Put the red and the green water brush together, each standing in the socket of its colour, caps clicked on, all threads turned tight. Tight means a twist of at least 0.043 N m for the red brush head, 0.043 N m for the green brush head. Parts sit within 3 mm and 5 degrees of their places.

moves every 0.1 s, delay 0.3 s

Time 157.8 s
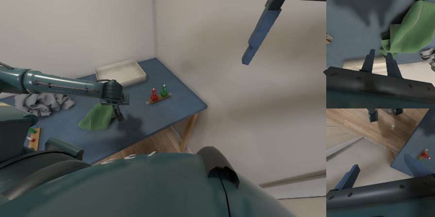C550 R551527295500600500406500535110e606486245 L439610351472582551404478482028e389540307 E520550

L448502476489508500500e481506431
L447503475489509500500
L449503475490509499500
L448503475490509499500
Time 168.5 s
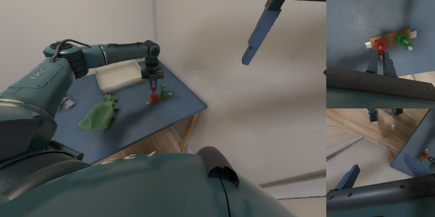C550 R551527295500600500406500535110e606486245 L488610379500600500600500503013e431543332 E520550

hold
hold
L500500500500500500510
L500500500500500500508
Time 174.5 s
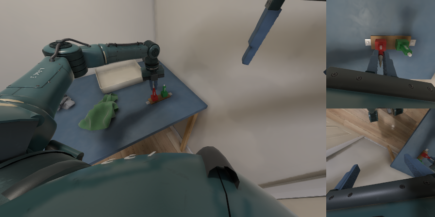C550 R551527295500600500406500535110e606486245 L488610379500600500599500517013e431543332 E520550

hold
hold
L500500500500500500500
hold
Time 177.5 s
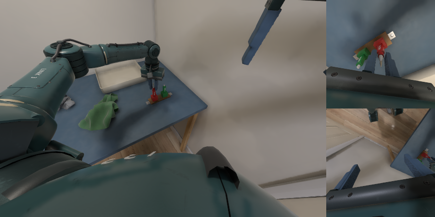C550 R551527295500600500406500535110e606486245 L488610379500600499402500519021e431543332 E520550

L500500500500445500500
L500501500500446500500e499499499
L500500500501446500500
L500499500501446500500
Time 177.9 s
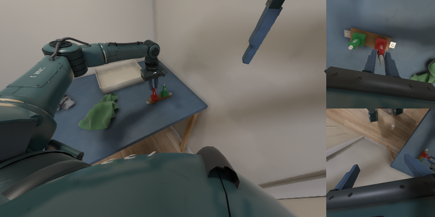C550 R551527295500600500406500535110e606486245 L488609379500600500419500441021e431542332 E520550

L500500500500450500486e500499500
L500500500500468500500
hold
hold
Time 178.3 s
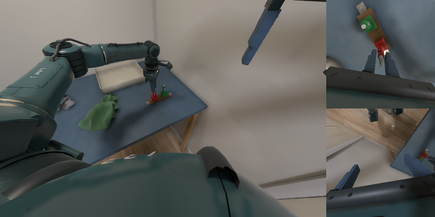C550 R551527295500600500406500535110e606486245 L488610379500600500488500401021e431543332 E520550

L500500500500504500500
L500500500500525500500
L500500500500547500500
L500500500500557500500e501499501
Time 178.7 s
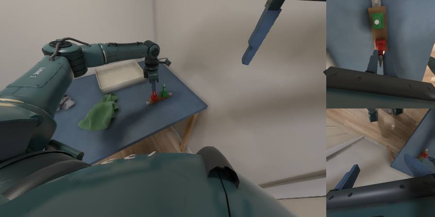C550 R551527295500600500406500535110e606486245 L488610379500600500516500401014e431542332 E520550

L500501500499559500500
L500500500499559500500
L500500500500558500500
L500500500500559500500e500498500
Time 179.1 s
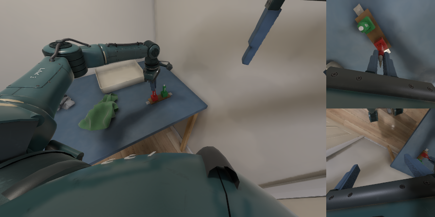C550 R551527295500600500406500535110e606486245 L488610379500600500459500409013e431542332 E520550

L500500500499559500500
L500500500499559500500
L500501500500559500500e500501500
L500501500500559500500
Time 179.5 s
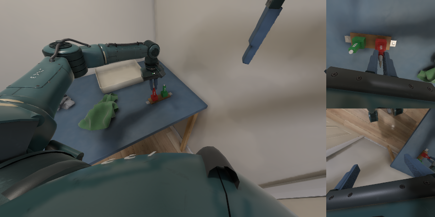C550 R551527295500600500406500535110e606486245 L488610379500600500407500464013e431542332 E520550

L500500500500559500500e500498500
L500500500500559500500
L500500500500559500500
L500500500500559500500
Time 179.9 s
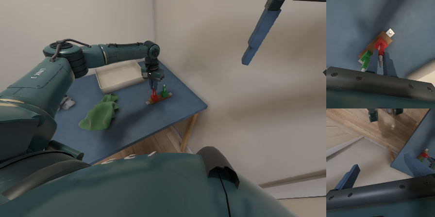C550 R551527295500600500406500535110e606486245 L488610379500600500419501559013e431543332 E520550

L500500500500558500500e501498501
L500501500500559500500
L500500500500559500500
L500500500500559500500
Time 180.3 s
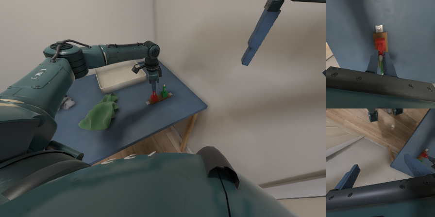C550 R551528295500600500406500535110e606486245 L488610379500600500495500600013e431544332 E520550

L500500500500559500500e501498501
L500500500500558500500
L500500500499559500500
L500501500499559500500e501501500
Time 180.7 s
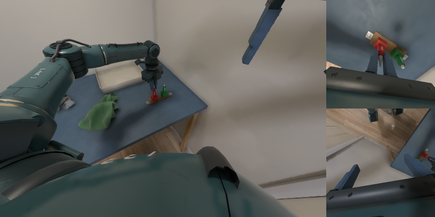C550 R551527295500600500406500535110e606486245 L488610379500600500575500566013e431543332 E520550

L500501500500555500500
L500500500500534500500
L500500500500512500500
hold
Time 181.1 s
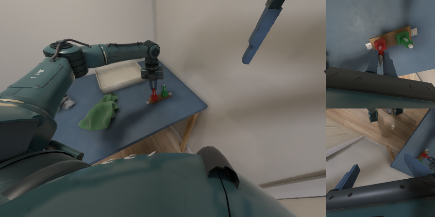C550 R551527295500600500406500535110e606486245 L488610379500600499599500484013e431543332 E520550

hold
L500500500500500499510
L500500500500500499508
hold
